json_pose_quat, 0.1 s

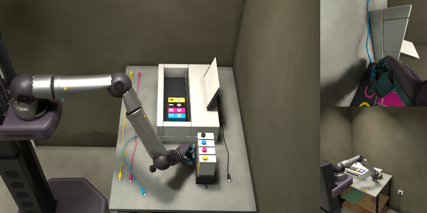R 718 -38 36, 73 -2 -68, 3 100 0, 2, tips 18 35 107, 19 58 108, 6 45 63, -10 43 56, -22 42 51. Base. Camera 556 -1032 1448, 1 69 -73, 100 -1 0
{"arm": {"position": [0.718, -0.038, 0.036], "rotation": [0.398, 0.012, 0.917, -0.005], "gripper": 0.002, "thumb": [0.018, 0.035, 0.107], "index": [0.019, 0.058, 0.108], "middle": [0.006, 0.045, 0.063], "ring": [-0.010, 0.043, 0.056], "little": [-0.022, 0.042, 0.051]}, "base": [0.000, 0.000, 0.000]}

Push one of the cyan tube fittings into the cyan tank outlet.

{"arm": {"position": [0.726, -0.040, 0.035], "rotation": [0.399, 0.014, 0.917, -0.007], "gripper": 0.000, "thumb": [0.020, 0.058, 0.090], "index": [0.023, 0.036, 0.091], "little": [-0.021, 0.041, 0.052]}, "base": [0.000, 0.000, -0.001]}
